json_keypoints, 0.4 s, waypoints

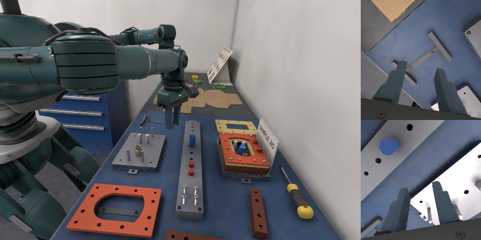R 467 24 910, -1 0 -100, -50 -87 1, 33. L 408 287 978, 0 0 -100, 61 -79 0, 40. Base. Camera 522 -551 1202, -5 90 -43, 100 7 4
{"right": {"points": [467.7, 24.5, 1030.3, 479.8, 47.1, 910.2, 453.5, 1.6, 910.5]}, "left": {"points": [407.5, 286.8, 1097.5, 425.8, 263.0, 977.6, 389.4, 310.2, 977.5]}, "base": [0.0, 0.0, 0.000]}

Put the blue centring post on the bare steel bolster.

{"right": {"points": [533.8, 23.5, 1018.1, 547.4, 45.8, 898.1, 521.0, 0.4, 898.1]}, "left": {"points": [407.8, 286.8, 1097.2, 426.0, 263.0, 977.3, 389.7, 310.2, 977.2]}, "base": [-0.6, 0.1, 0.000]}
